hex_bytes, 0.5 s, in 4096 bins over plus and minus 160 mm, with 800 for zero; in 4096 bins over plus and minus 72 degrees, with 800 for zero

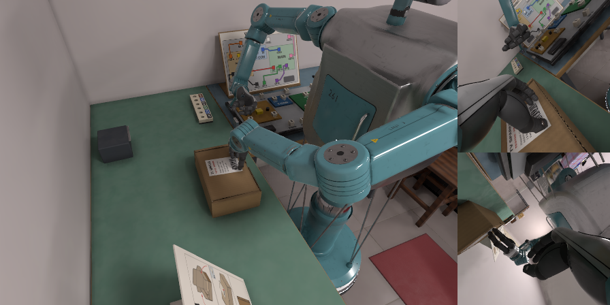R 41 545 831, -49 -19 -85, 86 0 -50, 15, tips 15 32 125, 21 62 125, 4 61 125. L 40 640 664, -1 100 0, 25 0 -97, 42, tips 14 -18 125, 21 -75 125, 4 -75 125. Base. Camera 728, 1 67 74, 100 -1 0

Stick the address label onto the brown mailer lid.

8017F9804800800800D9A8008008008008008008008008008108078027FF8048008F38077FB7FB800800800800800800800800800
